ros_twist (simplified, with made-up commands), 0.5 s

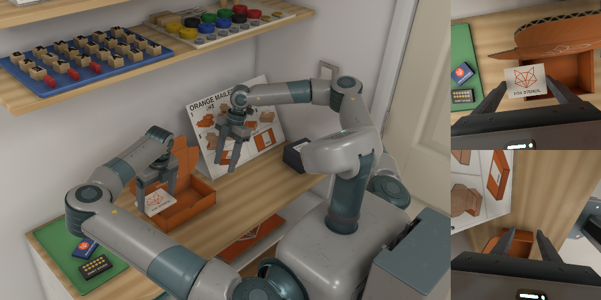R 649 -237 116, 0 28 -96, -100 0 0, 60. L 679 43 98, 17 0 -99, 1 -100 0, 107. Base. Camera -249 641 1055, 59 -57 -57, -69 -72 2

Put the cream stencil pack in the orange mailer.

right_twist: {linear: {x: 0.000, y: -0.001, z: 0.000}, angular: {x: 0.00, y: 0.00, z: 0.00}}
right_gripper: {position: 0.060}
left_twist: {linear: {x: -0.001, y: -0.143, z: -0.103}, angular: {x: 0.01, y: -0.01, z: -0.01}}
left_gripper: {position: 0.102}
cmd_vel: {linear: {x: 0.000, y: 0.000}, angular: {z: 0.000}}
